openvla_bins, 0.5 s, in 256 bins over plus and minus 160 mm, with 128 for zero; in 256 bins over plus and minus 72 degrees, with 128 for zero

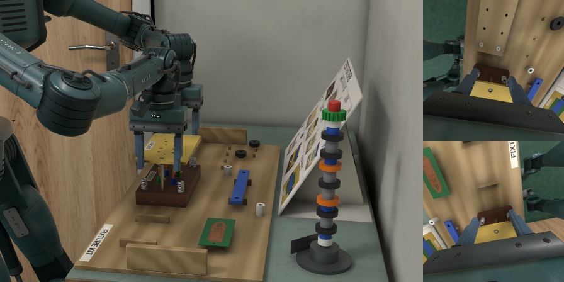R -109 47 1291, -2 96 26, -99 -6 14, 66. L -77 -15 1482, 0 94 34, 99 5 -14, 66. Base. Camera 557, 1 -95 -31

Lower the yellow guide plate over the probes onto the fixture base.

128 136 131 128 128 128 152 129 135 131 128 128 128 152 128 128 128
